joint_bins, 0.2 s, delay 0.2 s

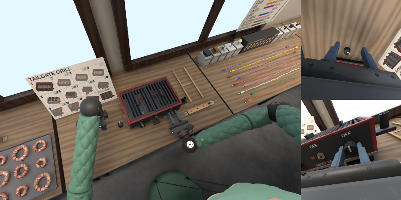R joints 33 43 -94 119 -61 -86 -70, 567 -110 89, 100 -1 0, -1 -99 -11, 35. L joints 17 30 -19 113 37 -116 -61, 659 291 131, -1 0 -100, 100 -1 -1, 60. Torso joints 909. Base. Camera 330 186 905, 41 -23 -88, -41 -91 4

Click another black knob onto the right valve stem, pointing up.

128 128 129 127 128 128 128 110 128 128 128 128 128 128 128 138 128 128 128 128
